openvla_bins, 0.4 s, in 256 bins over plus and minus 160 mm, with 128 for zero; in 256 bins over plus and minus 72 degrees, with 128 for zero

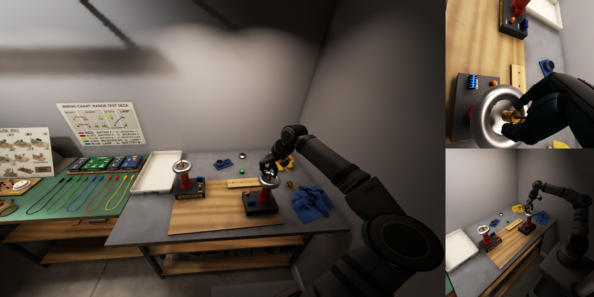R 199 112 629, 28 86 43, -74 -9 66, 14, tips 13 21 104, 12 58 105, 6 36 62. Base. Head -3 34. Camera 1512, 0 -83 -56

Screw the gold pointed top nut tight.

129 129 127 135 60 81 45 128 128 128 128 128 128 128 128 128 128 128 128 128 128
